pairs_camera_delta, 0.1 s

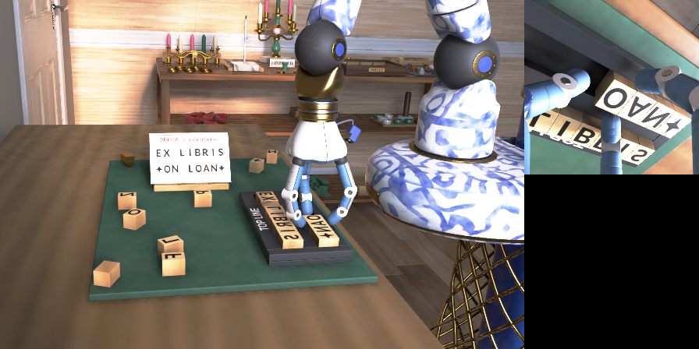R 79 61 875, -2 96 26, 25 26 -93, 42, tips 0 -29 146, 25 15 146, -26 15 146. Base. Camera 377, 5 -95 -32

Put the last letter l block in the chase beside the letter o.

position x=+0 y=-3 z=-1 grip=+1 thumb thumb_x=+0 thumb_y=+0 thumb_z=+0 index index_x=+1 index_y=+0 index_z=+0 middle middle_x=-1 middle_y=+0 middle_z=+0 | base forward=+0 left=+0 turn_left=+0.0
